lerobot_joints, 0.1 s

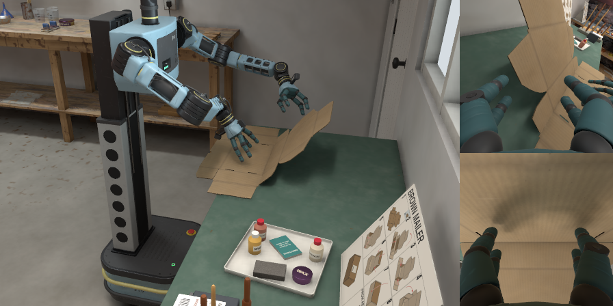R joints 64 14 -108 102 20 -82 16, 438 12 799, 62 -1 -78, 1 100 -1, 112, tips 21 -65 131, 19 65 132, -19 66 131, -19 -66 131. L joints 33 50 -37 76 117 -52 32, 586 227 910, 42 -79 -45, -77 -57 27, 81, tips 19 49 131, 19 -49 131, -19 -48 131, -19 48 131. Torso joints 712. Base. Camera 768 -1582 1619, -22 86 -46, 97 25 1
{"right_j1.pos": 63.6, "right_j2.pos": 14.0, "right_j3.pos": -108.0, "right_j4.pos": 102.1, "right_j5.pos": 20.1, "right_j6.pos": -82.1, "right_j7.pos": 15.7, "right_grip.pos": 100, "right_thumb_x.pos": 20.9, "right_thumb_y.pos": -65.1, "right_thumb_z.pos": 131.4, "right_index_x.pos": 18.6, "right_index_y.pos": 65.0, "right_index_z.pos": 131.7, "right_middle_x.pos": -18.6, "right_middle_y.pos": 66.2, "right_middle_z.pos": 131.1, "right_ring_x.pos": -18.6, "right_ring_y.pos": -66.3, "right_ring_z.pos": 131.1, "left_j1.pos": 32.6, "left_j2.pos": 49.9, "left_j3.pos": -37.2, "left_j4.pos": 76.3, "left_j5.pos": 117.3, "left_j6.pos": -52.3, "left_j7.pos": 32.5, "left_grip.pos": 73, "left_thumb_x.pos": 18.8, "left_thumb_y.pos": 48.6, "left_thumb_z.pos": 131.0, "left_index_x.pos": 18.6, "left_index_y.pos": -48.9, "left_index_z.pos": 130.9, "left_middle_x.pos": -18.6, "left_middle_y.pos": -48.1, "left_middle_z.pos": 130.9, "left_ring_x.pos": -18.6, "left_ring_y.pos": 48.2, "left_ring_z.pos": 131.3, "t1.pos": 712.4, "forward.pos": 0.0, "left.pos": 0.0, "turn_left.pos": 0.0}

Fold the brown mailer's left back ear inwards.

{"right_j1.pos": 66.8, "right_j2.pos": 17.7, "right_j3.pos": -99.4, "right_j4.pos": 96.1, "right_j5.pos": 43.6, "right_j6.pos": -75.9, "right_j7.pos": -1.4, "right_grip.pos": 100, "right_thumb_x.pos": 18.9, "right_thumb_y.pos": -66.1, "right_thumb_z.pos": 131.4, "right_index_x.pos": 18.6, "right_index_y.pos": 66.3, "right_index_z.pos": 131.1, "right_middle_x.pos": -18.6, "right_middle_y.pos": 66.4, "right_middle_z.pos": 131.0, "right_ring_x.pos": -18.6, "right_ring_y.pos": -66.5, "right_ring_z.pos": 130.9, "left_j1.pos": 46.9, "left_j2.pos": 43.9, "left_j3.pos": -44.7, "left_j4.pos": 61.1, "left_j5.pos": 106.4, "left_j6.pos": -71.0, "left_j7.pos": 15.3, "left_grip.pos": 73, "left_thumb_x.pos": 18.8, "left_thumb_y.pos": 48.1, "left_thumb_z.pos": 130.8, "left_index_x.pos": 18.6, "left_index_y.pos": -48.7, "left_index_z.pos": 130.4, "left_middle_x.pos": -18.6, "left_middle_y.pos": -48.2, "left_middle_z.pos": 130.7, "left_ring_x.pos": -18.6, "left_ring_y.pos": 49.0, "left_ring_z.pos": 131.2, "t1.pos": 712.7, "forward.pos": 0.0, "left.pos": 0.0, "turn_left.pos": 0.0}
